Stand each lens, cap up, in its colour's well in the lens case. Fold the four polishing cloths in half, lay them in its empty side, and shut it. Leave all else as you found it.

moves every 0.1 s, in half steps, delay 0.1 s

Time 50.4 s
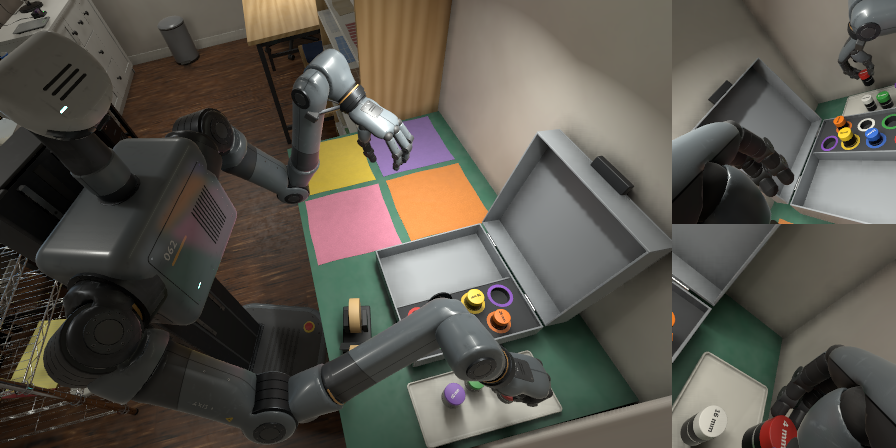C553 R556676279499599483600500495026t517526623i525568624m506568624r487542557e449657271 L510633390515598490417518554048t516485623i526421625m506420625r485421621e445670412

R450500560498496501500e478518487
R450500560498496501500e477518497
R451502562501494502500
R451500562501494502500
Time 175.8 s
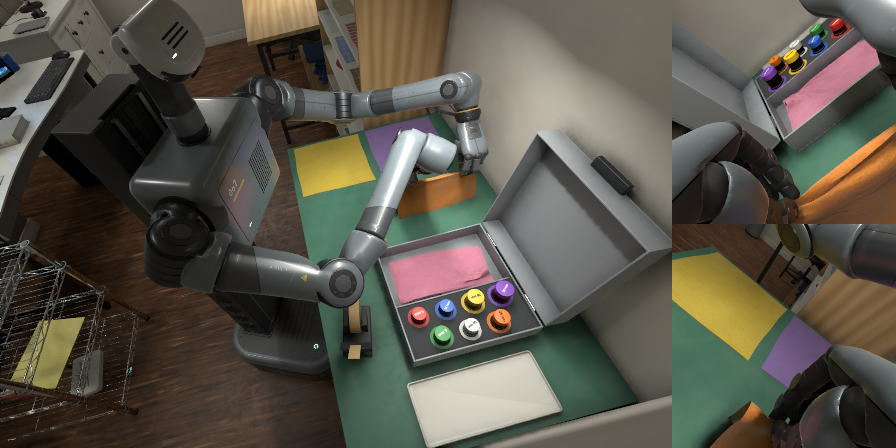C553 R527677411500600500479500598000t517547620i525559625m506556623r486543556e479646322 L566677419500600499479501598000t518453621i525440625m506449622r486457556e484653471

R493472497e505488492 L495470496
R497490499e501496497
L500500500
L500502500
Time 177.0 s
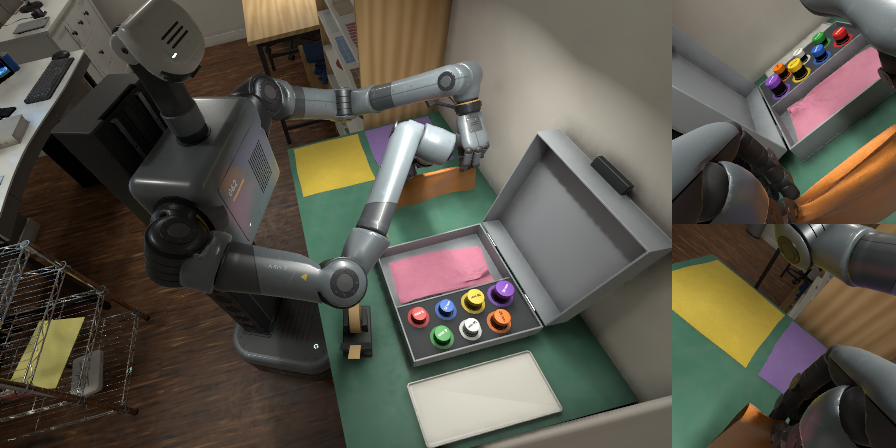C553 R526672411500600499479501598000t517547620i525559625m506556623r486543556e481642320 L566672418501600500480500598000t518453621i525440625m506449622r486457556e485651472

hold
hold
hold
hold
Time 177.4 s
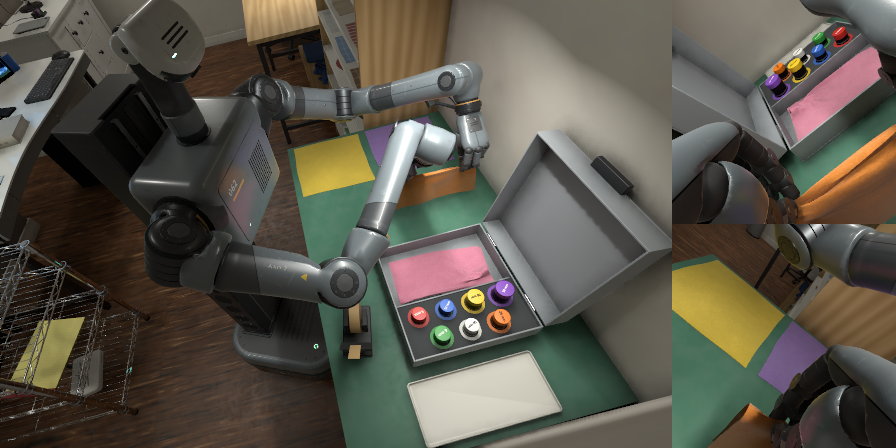C553 R526672411500600499479501598000t517547620i525559625m506556623r486543556e481642320 L566672418501600500480500598000t518453621i525440625m506449622r486457556e485651472

hold
hold
hold
hold
hold
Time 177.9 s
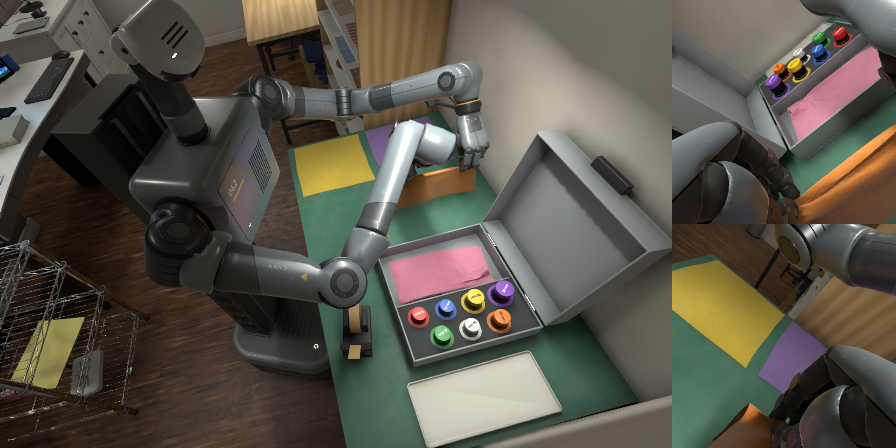C553 R526672411500600499479501598000t517547620i525559625m506556623r486543556e481642320 L566672418501600500480500598000t518453621i525440625m506449622r486457556e485651472

hold
hold
R485498490e498498478 L485498490500498500500
R471496480e495502461 L471496480
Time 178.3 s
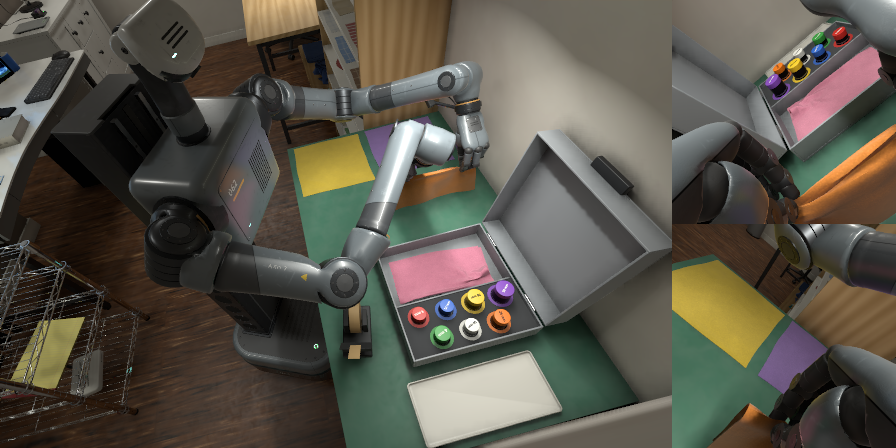C553 R526672411500600499479501598000t517547620i525559625m506556623r486543556e481642320 L565672418501600500479500598000t518453621i525440625m506449622r486457556e485651472

R466496474 L467494476500498500500
R467496473 L468496475
R472496473 L473498474
R475498471 L474500472
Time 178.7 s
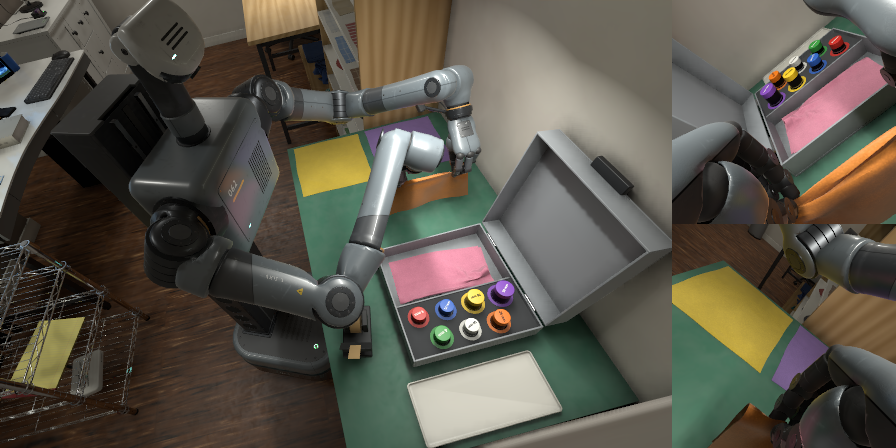C553 R519671405500600499479501598000t517547620i525559625m506556623r486543556e479643312 L558671413501600500478500598000t518453621i525440625m506449622r486457556e481654473

R476500468 L476498468
R478500464 L479498466
R483500464501498502500 L483500464
R486500462 L486502462
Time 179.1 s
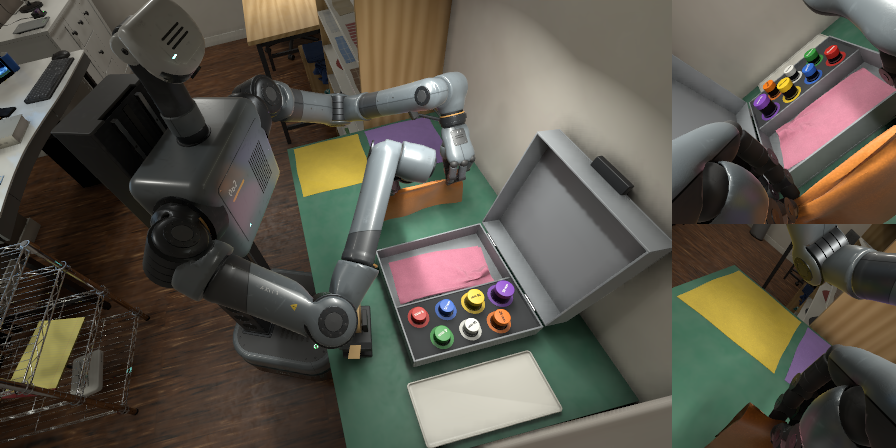C553 R514671398500600499479501598000t517547620i525559625m506556623r486543556e476646304 L553671406501600500478500598000t518453621i525440625m506449622r486457556e480656473

R490504460 L491504459
R495504456498500501500 L496504455500498500500
R498506454 L500506453
R503508454 L503510454
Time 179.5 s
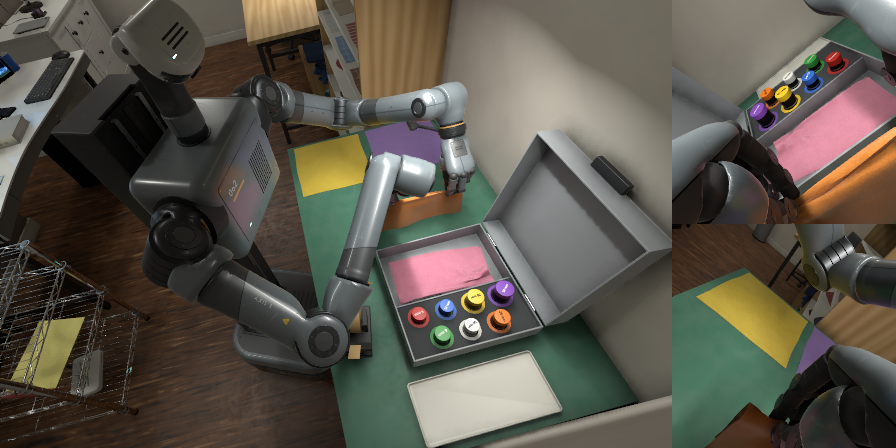C553 R512672390500600500479500598000t517547620i525559625m506556623r486543556e472647297 L552672397500600500478500597000t518453621i525440625m506449622r486457556e482657469

R505512455 L506512456
R506512456 L506512456
R507512458 L507514458
R507514458 L507514458
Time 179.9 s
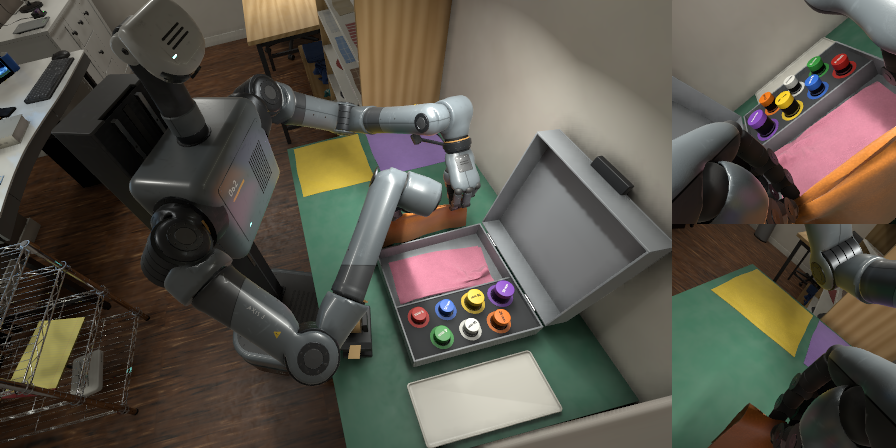C553 R513674378500600499479501598000t517547620i525559625m506556623r486543556e468648290 L553675386500600500477500597000t518453621i525440625m506449622r486457556e485658464

R507516458 L508514460
R507516461 L508516460
R508516463 L509516464
R508518463 L508516463
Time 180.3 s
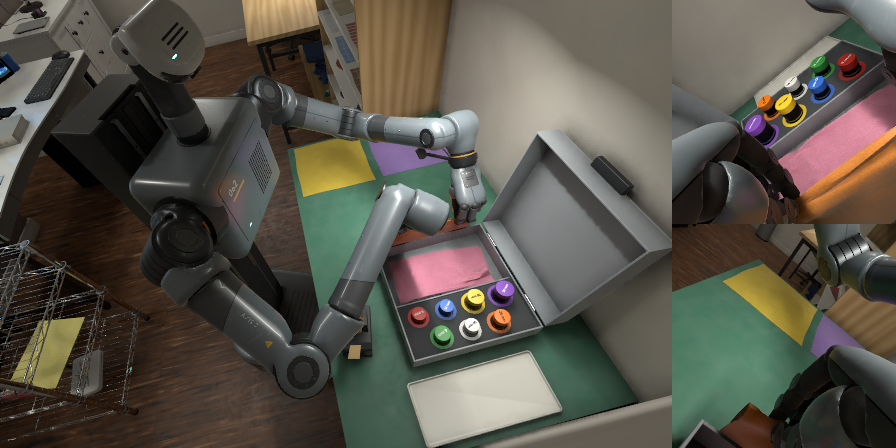C553 R515678370500600499478500598000t517547620i525559625m506556623r486543556e464649285 L555678377500600500477500597000t518453621i525440625m506449622r486457556e488658458

R507518461 L508518463
R508518463 L509518464
R508520463 L508520463
R506520464 L509520464
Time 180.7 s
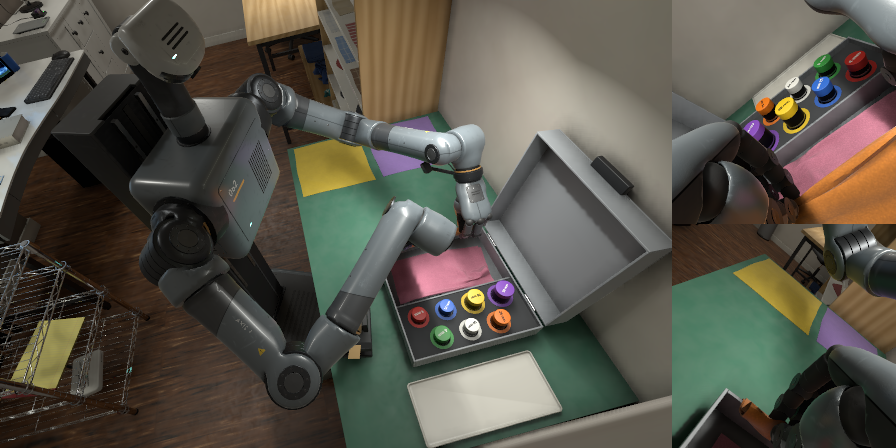C553 R517682361500600499478501598000t517547620i525559625m506556623r486543556e461649282 L556682369500600500477500597000t518453621i525440625m506449622r486457556e490658452

R508518463 L508518463
R508518463 L509520464
R506520464 L508520463
R507518465 L507518465
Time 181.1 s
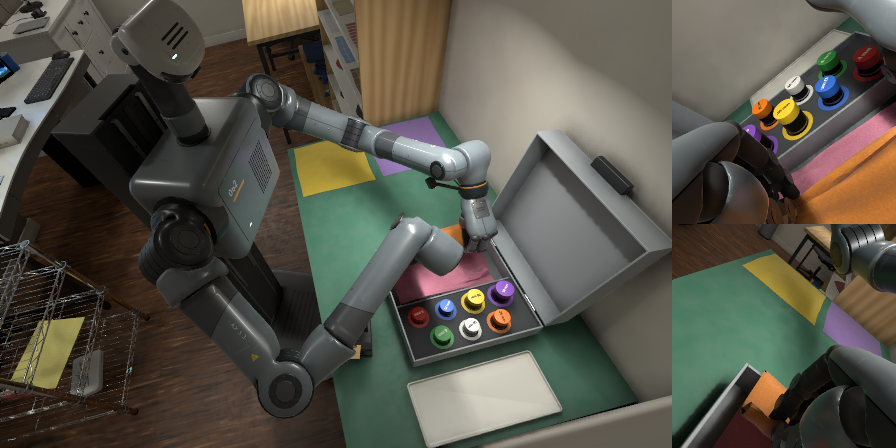C553 R519686353500600499478501598000t517547620i525559625m506556623r486543556e457650279 L558687361500600500477500597000t518453621i525440625m506449622r486457556e492658445

R504510479 L505510481
L501502495
R498500501
hold
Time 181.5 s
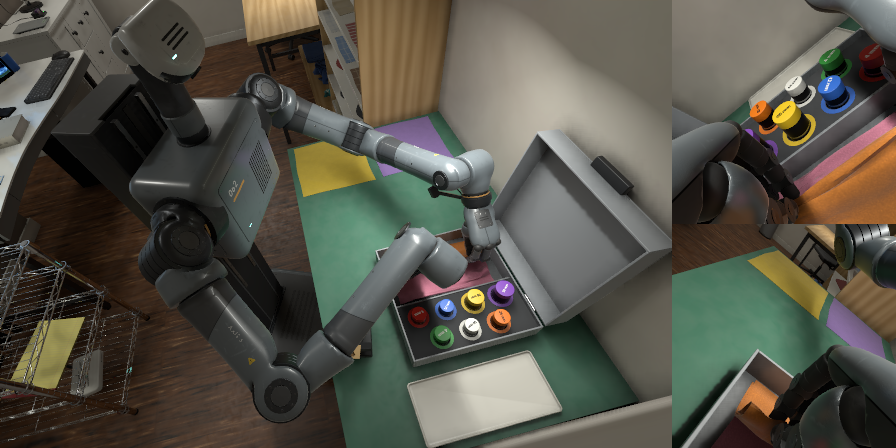C553 R520688349500600499478501598000t517547620i525559625m506556623r486543556e456650278 L559689357500600500478500597000t518453621i525440625m506449622r486457556e493658441

hold
R502506492 L502506492
R504512484 L504514484
R504516479 L505516481
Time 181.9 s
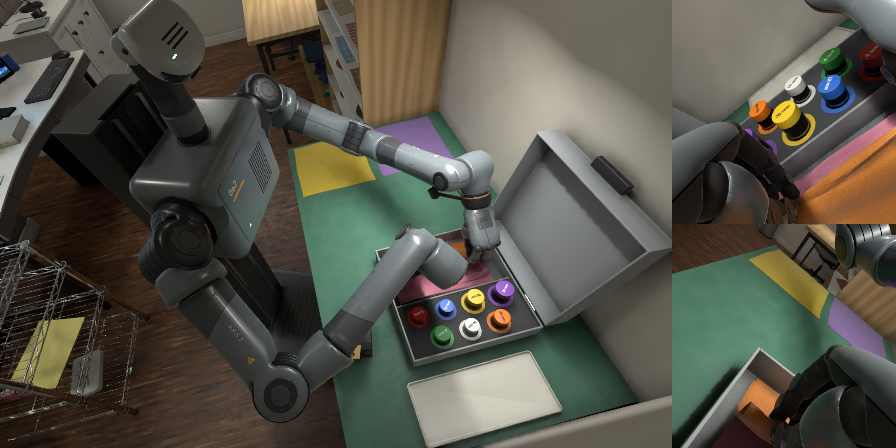C553 R520690348500600499478501598000t517547620i525559625m506556623r486543556e456650277 L559690356500600500477500597000t518453621i525440625m506449622r486457556e493658441

R503516482 L505516481
R502514485 L502514485
R502512487 L503512489
R502512487 L503512489
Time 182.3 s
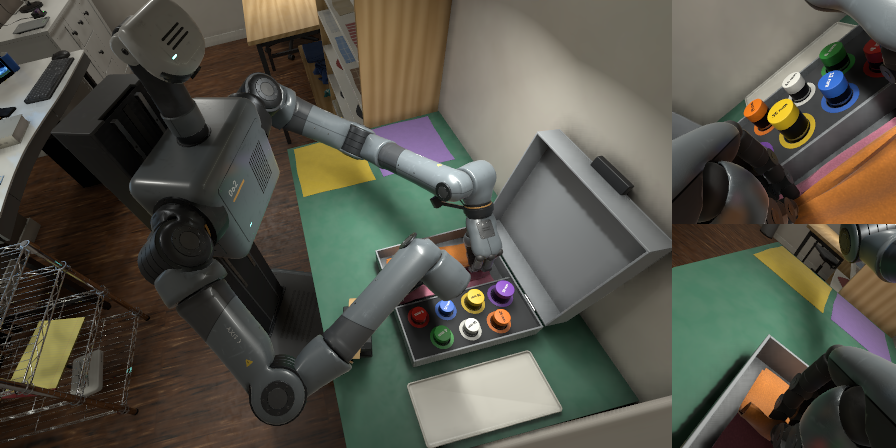C553 R521693344500600499478501598000t517547620i525559625m506556623r486543556e454650277 L560693352500600500478500597000t518453621i525440625m506449622r486457556e493658437

R502512487 L503512489
R500508493 L502508492
hold
hold
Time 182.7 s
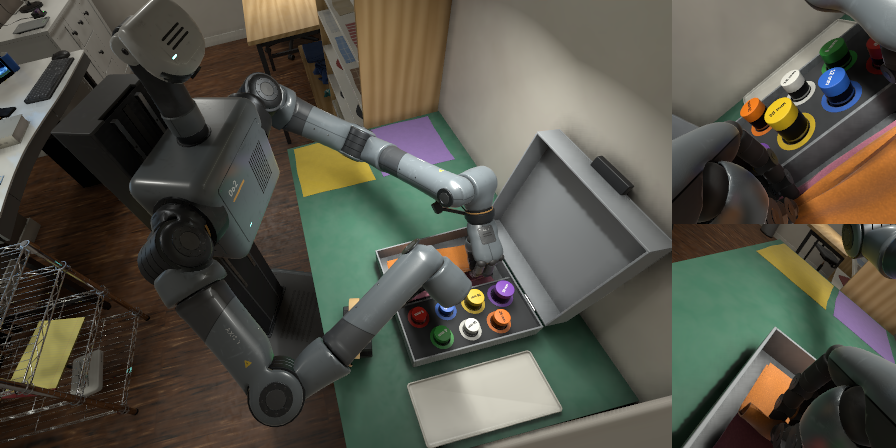C553 R521695342500600499478501598000t517547620i525559625m506556623r486543556e453651276 L560695350500600500478500597000t518453621i525440625m506449622r486457556e494658435

hold
Rt503520490i499483493m500488494r500500501 Lt502479489i498519493m500506496r500500501
Rt501507497i499490496m500494497r500499504 Lt500492496i499512496m500501499r500501505
Rt500493502i500498499m500501500r500497507 Lt499507502i500504499m500494502r500502508
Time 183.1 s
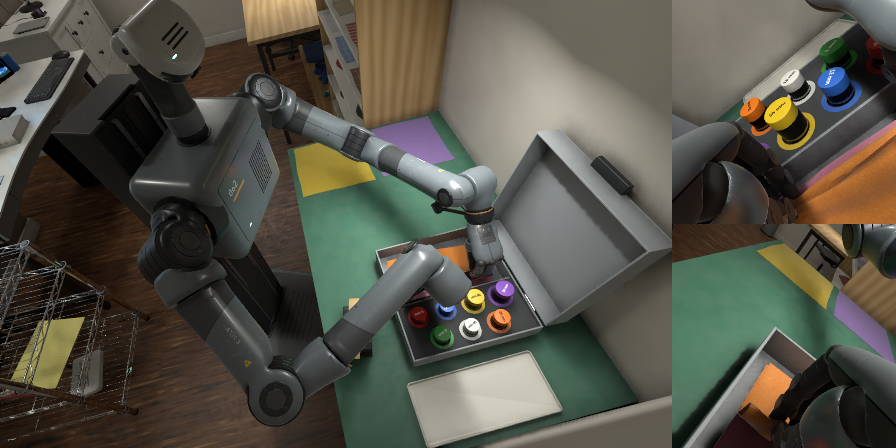C553 R521695342500600499478501598000t517547620i525559625m506556624r486543557e453651276 L560695350500600500477500597000t518453621i525440625m506449622r486457556e494658435

Rt499488503i500501500m500504501r500499506 Lt499513503i500501499m500491503r500500507
Rt499486503m500505501r500500506 Lt498514503m500491503r500500506
Ri500502500m500504501r500500504 Lt499510502m500495502r500501504
Rt500496501m500501501 Lt500503500m500499500
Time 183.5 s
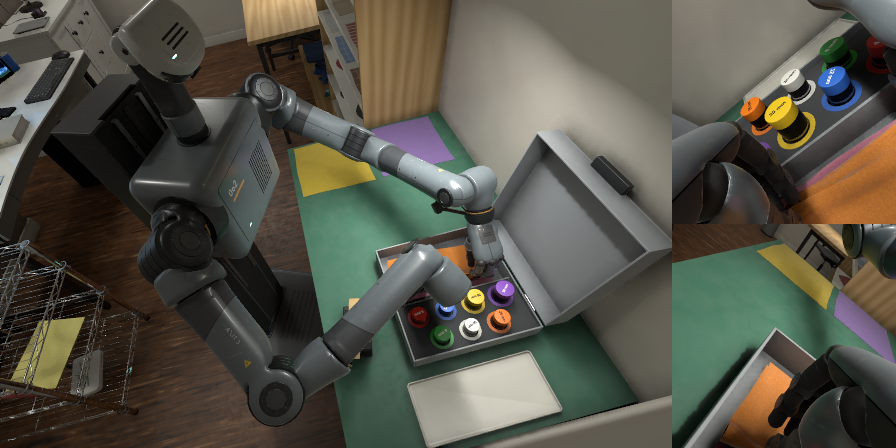C553 R521695342499600499478501598006t517537623i525559625m506559624r487541564e453651276 L560695350501600500477500597006t517463623i525441624m506441624r487458564e494658435

Rt500500501
Rt500497500i500504500m500504500r500500501 Lt500503500i500495500m500496500
hold
hold
hold
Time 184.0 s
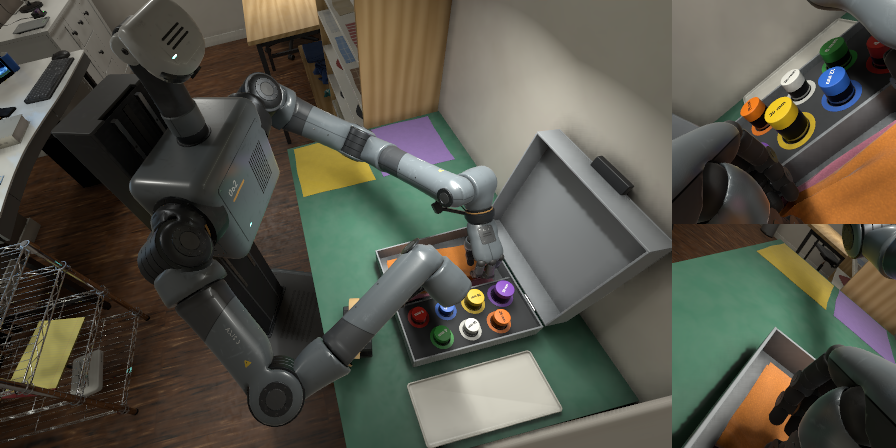C553 R521695342500600499478501598015t517531624i525562625m506563625r487540567e453651276 L560695350501600500477500597015t517469624i525437624m506437625r487460567e494658435

R500488500t500498500i500502500m500501500 L498488501t500502500i500499500m500499500
R499468503 L499468503
R498450508t500498500i500502500m500502500 L500448507t500502500i500498500m500498500
R497440511 L496436509
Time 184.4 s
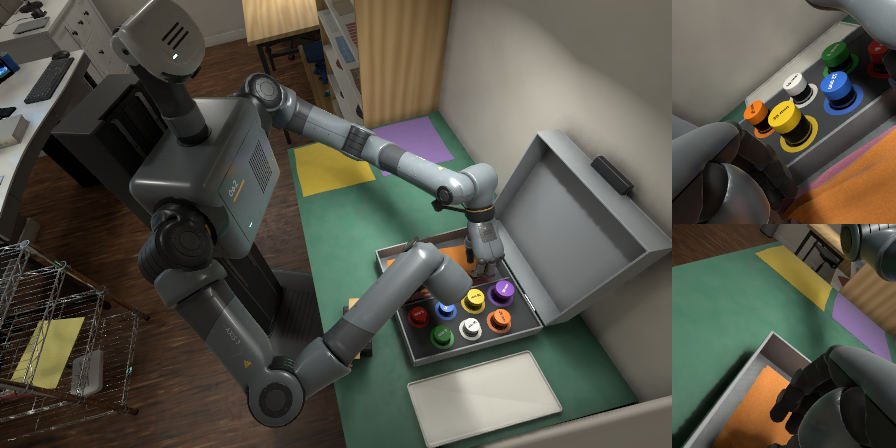C553 R521692342500600499478501598020t516529624i525565625m506565625r487540567e454650276 L560692350501600500477500597019t517471624i525436624m506435625r487460567e494657436

R499448510i500501500 L496448509
R499476505 L499476505
hold
hold
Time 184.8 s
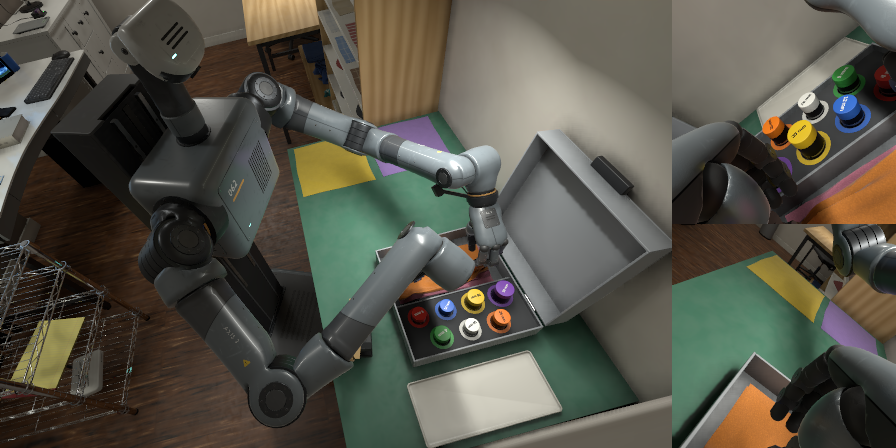C553 R520682344500600499478501598022t516528624i525566625m506566625r487540567e456647275 L560682352501600500477500597022t516472624i525434624m506434625r487460567e496655438

hold
R499488522t500498500i500502500m500502500 L495490522t500503500i500498500m500498500
R498476543502502499500t500497500 L492480545
R499472552t500496500i500504500m500504500 L490478557t500504500i500496500m500496500
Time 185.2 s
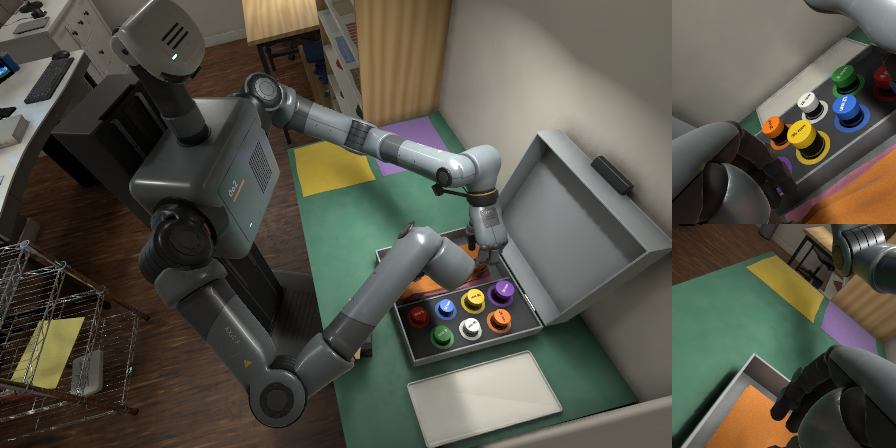C553 R521682345499600499479501598022t516528624i525566625m506566625r487540567e457647276 L560682352500600500478500597022t516472624i525434624m506434625r487460567e495655439

R498476550i500502500m500502500 L487482564i500498500m500498500
R499482538t500496500i500504500m500504500 L485488572t500505500i500495500m500495500
R500492523t501498500i500502500m500502500 L484492582501502502500t500502500i500498500m500498500
R500496519t501495500i501505500m500505500 L482494590t500506500i501494500m500494500
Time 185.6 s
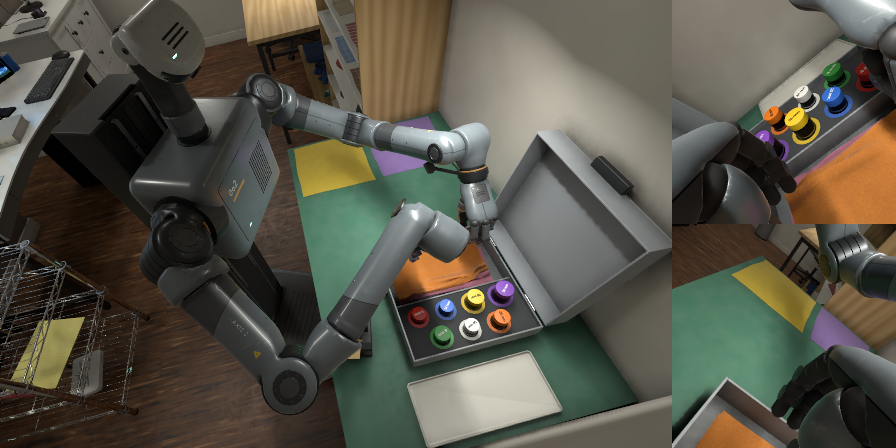C553 R520676356500600500479500598029t516524624i526569625m506570625r487540567e461646280 L557678366501600500477501597029t516476624i526430624m506430625r487460567e492657450

R500498519t500498500i500502500m500502500 L482496597t500502500i500498500m500499500
R500498519t500494500i501506500m500506500 L481498600503502501500t500507500i501494500m500494500
R500498519t500498500i500502500m500502500 L480500598504502502500t500502500i500499500m500499500
R501498518t500493500i501506500m500506500 L482500597t500507500i501494500m500493500
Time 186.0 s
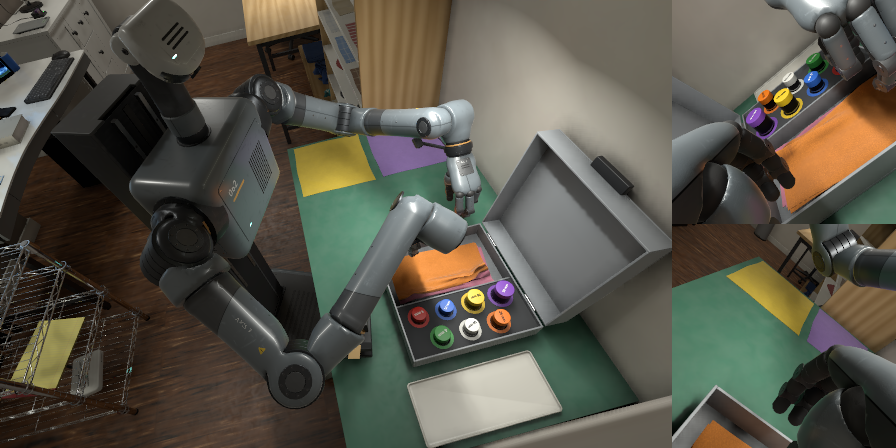C553 R520675360500600500479500598038t517520624i526574625m506574625r487540567e463647282 L553677389501600501479500598039t516481624i526425625m506426625r487460567e484658465

R501496518t500498500i500501500m500501500 L482502597t500501500i500499500m500499500
R501496518t500493500i501506500m500506500 L482506595501502502500t500507500i501493500m500493500
R500498516 L482510590503502501500t501501500i500499500m500499500
R499498510 L484512589504500502500t501507500i501493500m500493500e458498535
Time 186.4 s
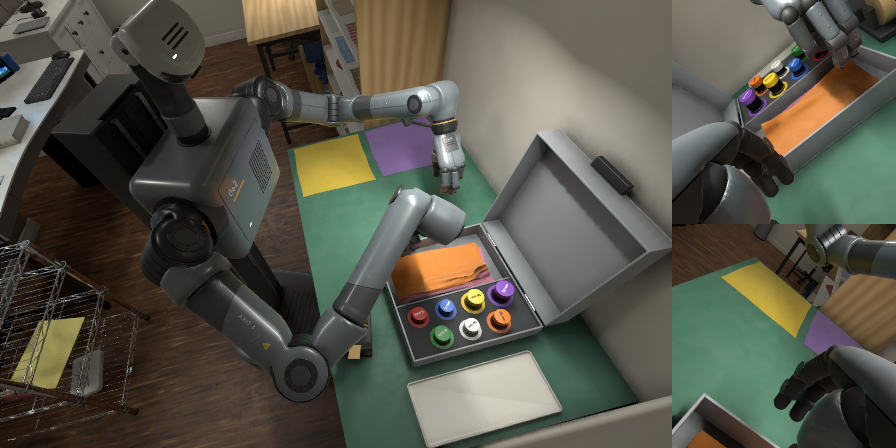C553 R521675364500600500479500598048t517515624i526578625m506579625r487540567e465647284 L549677411500600501479499598048t516486624i526421625m506421625r487460567e474657477

R499500503i500502500 L485514588t500502500i500499500m500499500
L485514588t500507500i501493500m500493500
L484516586503500501500t500502500i500499500m500498500
L485516588t500507500i501493500m500493500
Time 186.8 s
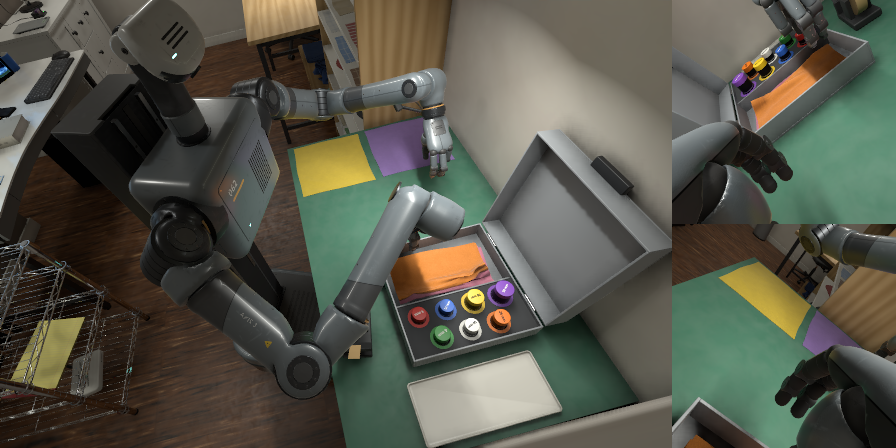C553 R521675366500600500479500598056t517511624i527583625m506583625r487540567e465646285 L545680431500600503479497598058t517491624i527416625m506416625r487460567e465657485

L485516588503500501500t500502500i500498500m500498500
L485516584t500507500i501493500m500493500
L485518577504500502500t500503500i500498500m500498500
L487522568t500505500i500495500m500495500
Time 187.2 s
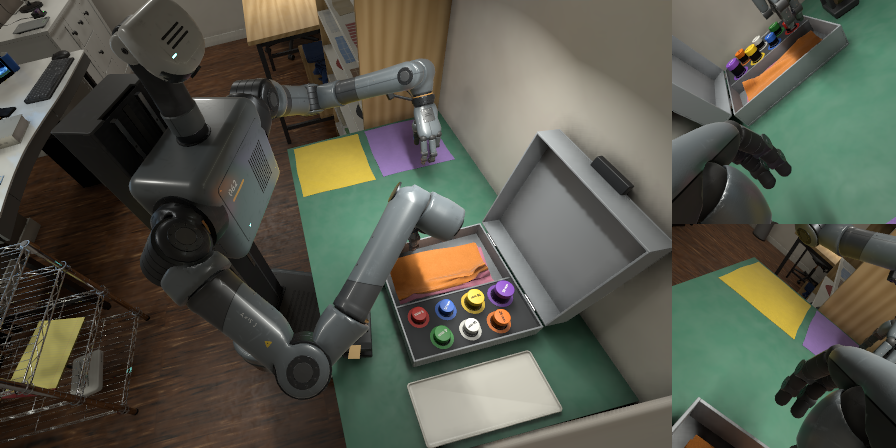C553 R521675366500600500479500598056t517511624i527583625m506583625r487540567e465646285 L542684450500600504479496598069t517496624i527411625m506410625r487460567e456655490

L490526560
L489530551500500500500t500503500i500497500
L491528543
L494516525
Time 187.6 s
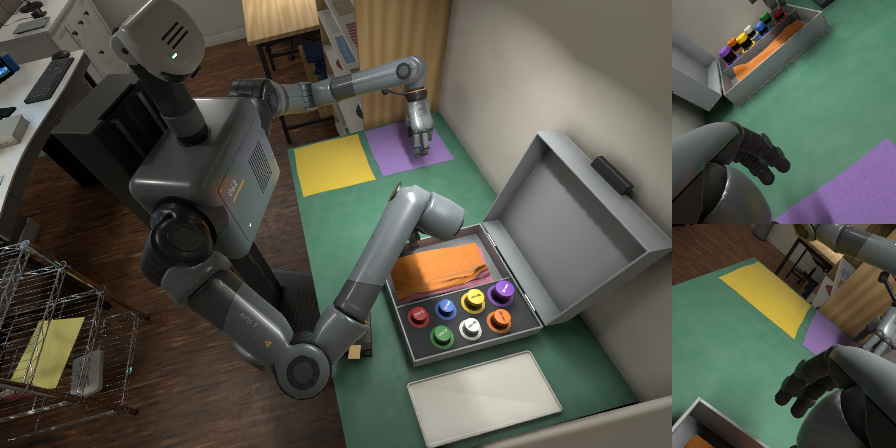C553 R521675366500600500479500598056t517511624i527583625m506583625r487540567e465647285 L540689463499600505479495598078t517500624i528406625m506406625r487460567e452654492

L498504508
hold
hold
L501516506
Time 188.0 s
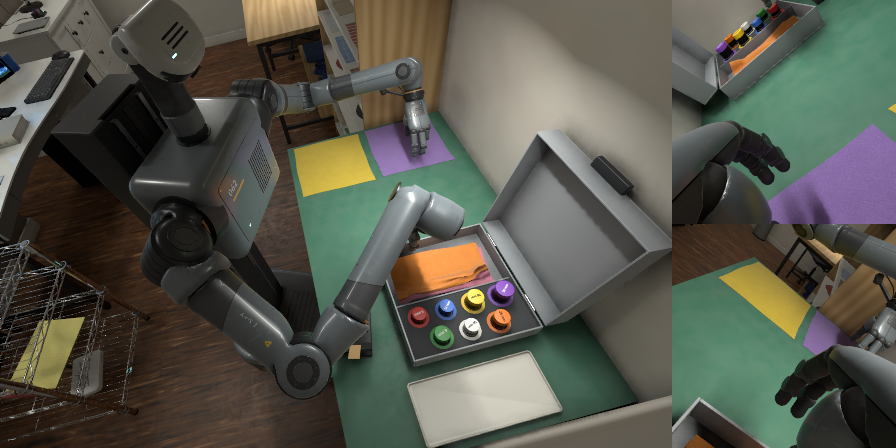C553 R521675366500600500479500598056t517511624i527583625m506583625r487540567e465646285 L539692467499600505479495598080t517502624i528405625m506406625r487460567e450654492

L500530512
L501536513
L501536513
L500530507
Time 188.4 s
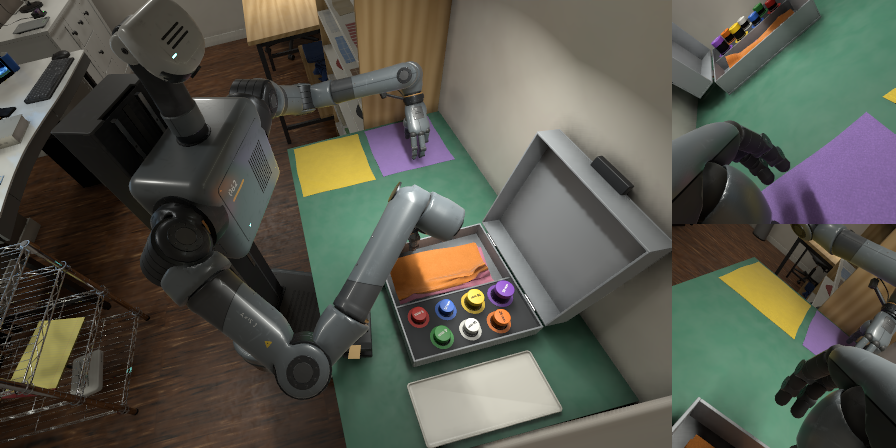C553 R521675366500600500479500598056t517511624i527583625m506583625r487540567e465646285 L539697469499600505479495598080t517502624i528405625m506406625r487460567e450655492

L498522501
L500516500
L500510500
L500508500
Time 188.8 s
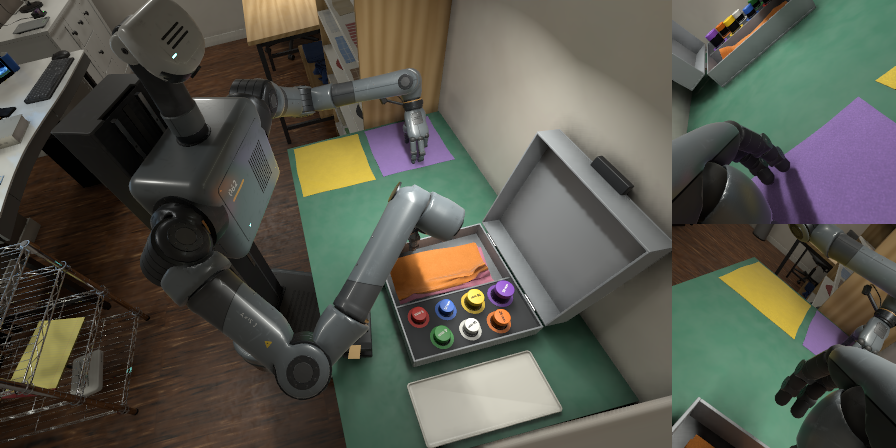C553 R521675366500600500479500598056t517511624i527583625m506583625r487540567e465646285 L539702470499600505479495598080t517502624i528405625m506406625r487460567e450657491

L500506500
L500504500
Lm500499500
hold
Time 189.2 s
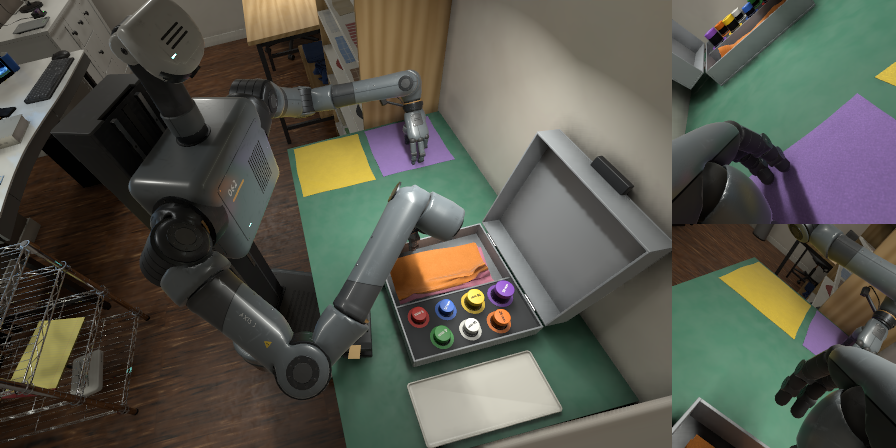C553 R521675366500600500479500598056t517511624i527583625m506583625r487540567e465646285 L539704470499600505479495598080t517502624i528405625m506406625r487460567e450657491

hold
L500504500m500499500
L500506500
hold
L500506500
Lm500498500
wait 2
L501506495
L502506487m500498501
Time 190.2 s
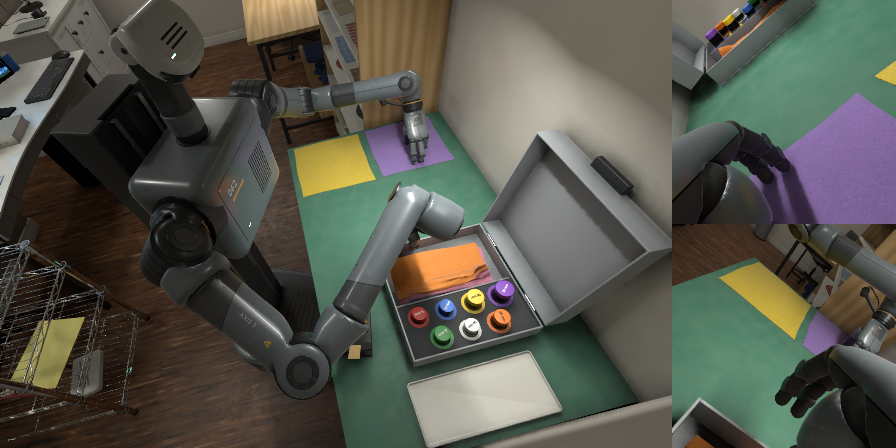C553 R520675366500600500479500598056t517511624i527583625m506583625r487540567e465646285 L539704470500600505479496598080t517502624i528405625m506405624r487460567e450657490

L504506479
L505506474i500497500
L505506474i500495500m500495501
L505506474i500495499m500493501
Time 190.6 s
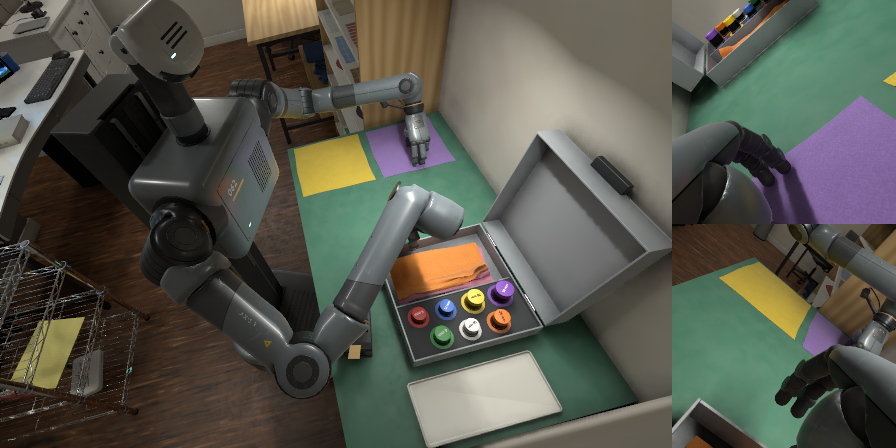C553 R520675366500600500479500598056t517511624i527583625m506583625r487540567e465646285 L540704466500600505479495598077t517502624i528408625m506409625r487460567e451658490

L506506471
L506506471i500496499m500491500
L506506471i500499500m500489500
L506506471i500501500m500488500
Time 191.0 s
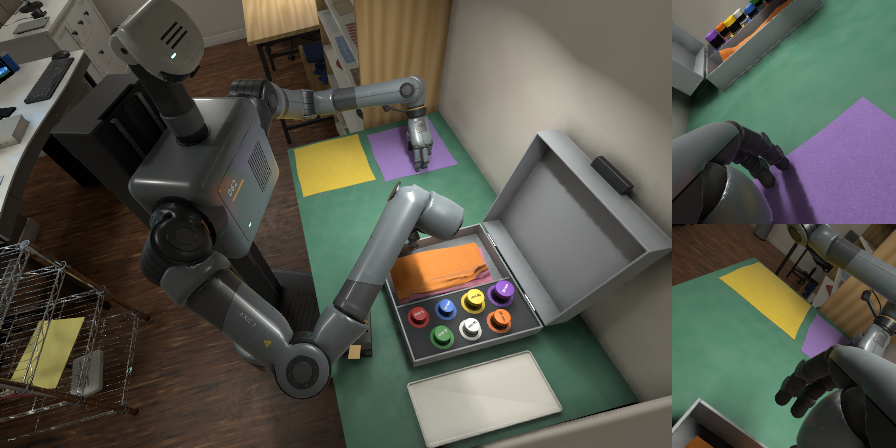C553 R520675366500600500479500598056t517511624i527583625m506583625r487540567e465646285 L541704461500600505479495598079t517502624i528403624m506410625r487460567e452659489

L504506472m500488500
L505506474i500502500m500488500
L503506482m500487500
hold
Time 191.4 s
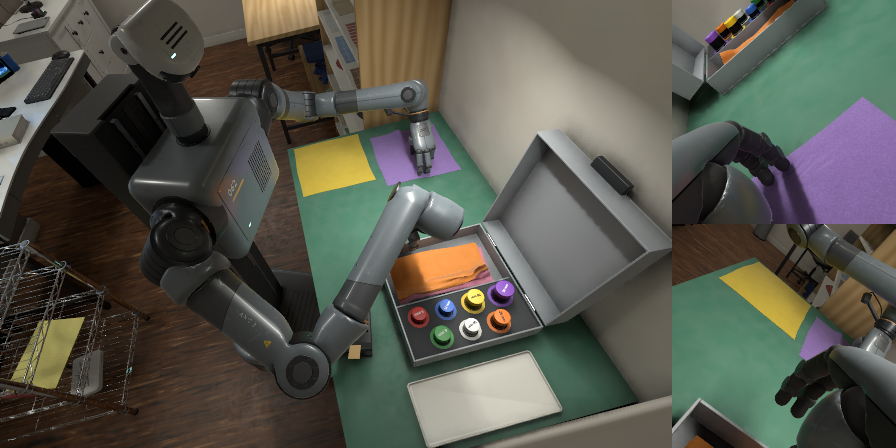C553 R520675366500600500479500598056t517511624i527583625m506583625r487540567e465646285 L542704457500600505479495598079t517502624i528405624m506407625r487460567e453659488

Lm500488499
hold
hold
L500506496m500492500
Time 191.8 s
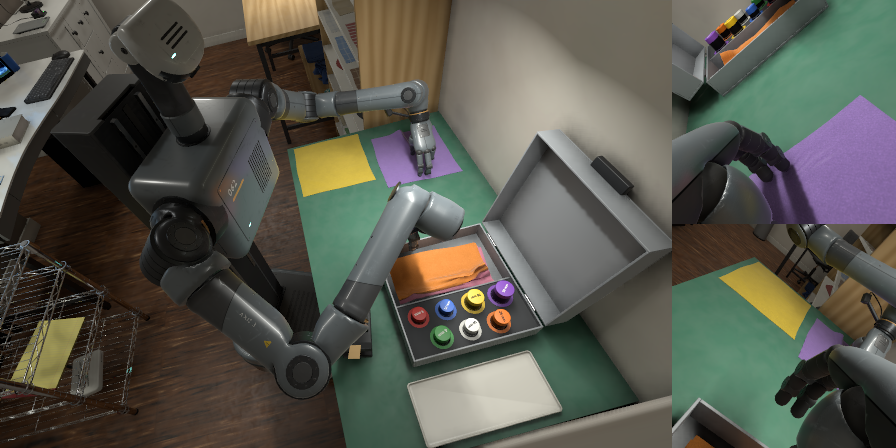C553 R520675366500600500479500598056t517511624i527583625m506583625r487540567e465646285 L542704456500600505479495598082t517502624i528405624m506402624r487460567e453660487

Lm500494500
L500506493
L501506483m500495500
L505506474
L505506466m500495501
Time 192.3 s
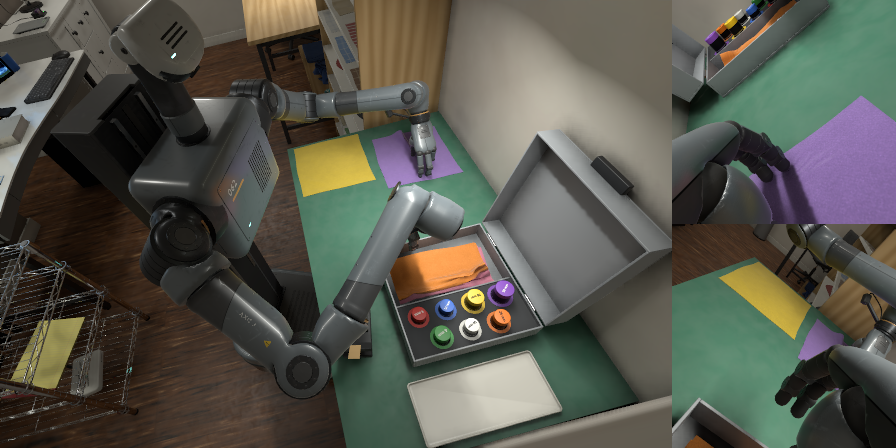C553 R520675366500600500479500598056t517511624i527583625m506583625r487540567e465646285 L542704455500600505479496598081t517502624i528405624m506403624r487460567e454660487

L506506464
L507506461501500502500m500494501
L507508461
L507508461m500491500
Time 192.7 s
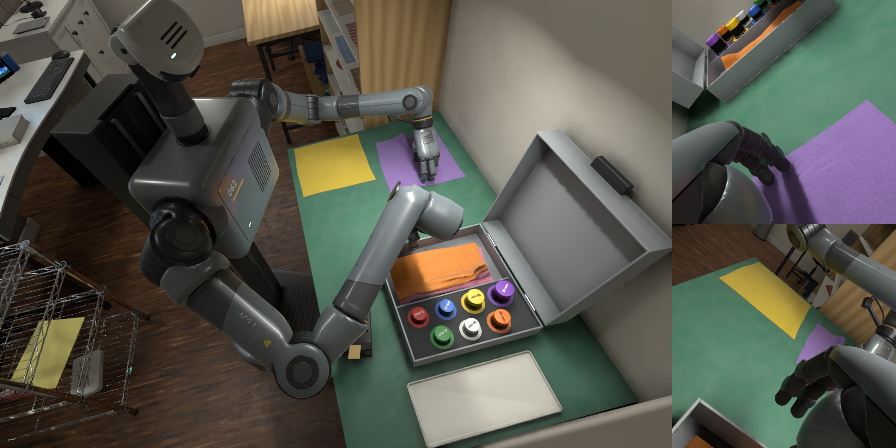C553 R520675366500600500479500598056t517511624i527583625m506583625r487540567e465646285 L544704447500600505479496598079t517502624i528405624m506407625r487460567e456661485

L507508461501498502500m500489500
L507508461m500488500
L505508462m500487500
L505508462m500486500
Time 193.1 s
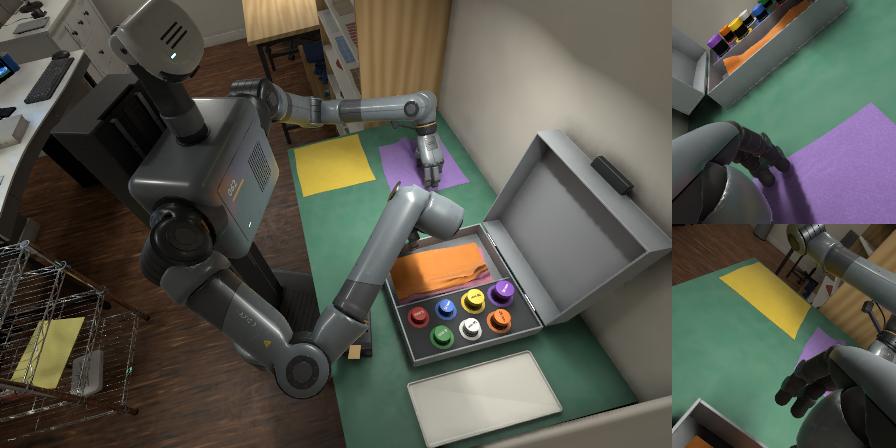C553 R520675366500600500479500598056t517511624i527583625m506583625r487540567e465646285 L545704441500600504477496597078t517502624i528405624m506409625r487460567e458662483

L507508461501500502500m500485499
L507508461m500485499
L506508459m500486499
L507508461501500502500
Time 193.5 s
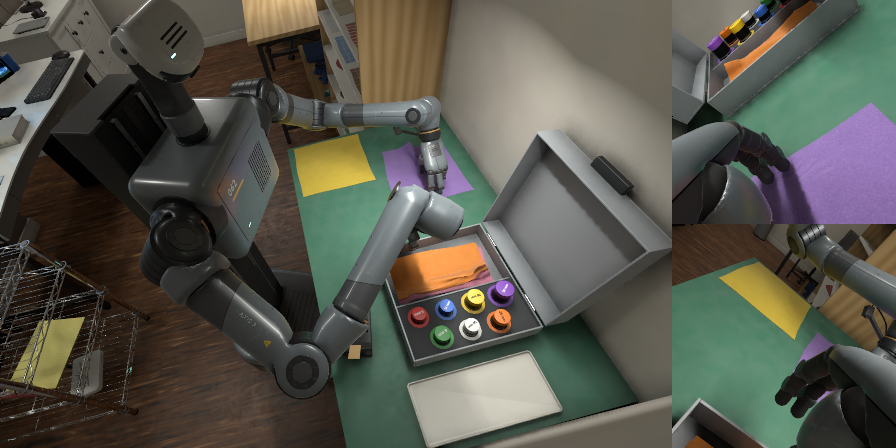C553 R520675366500600500479500598056t517511624i527583625m506583625r487540567e465646285 L547704432500600504477496597080t517502624i528405624m506404624r487460567e461663480

L505506462
L505506462
L507506461503498501500
L508506463t500498500i500502500m500499500
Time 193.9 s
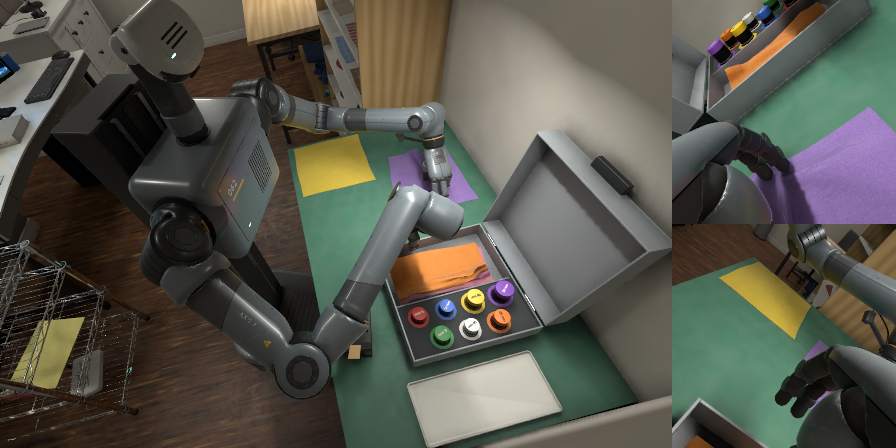C553 R520675366500600500479500598056t517511624i527583625m506583625r487540567e465646285 L548704425500600504477496597082t517502624i528405625m506401624r487460567e464665477

L507508461501500502500t500494501i500504501m500504501r500500498
L506508464t500500499i500499500m500503501r500500499
L505508462t500502500r500499500
L507508461501498502500i501490499r500500501
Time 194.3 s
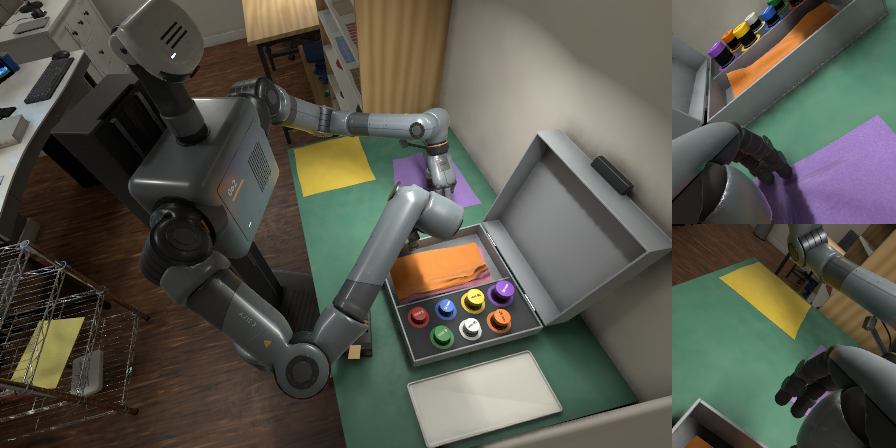C553 R520674366500600500479500598056t517511624i527583625m506583625r487540567e465646285 L550704417500600504476496597072t517499624i527413625m506408625r487460566e466665474

L507508461i501490499m500495500
L507508461i501492499m500493500
L504508465i501494499m500491500
L505506469m500489501
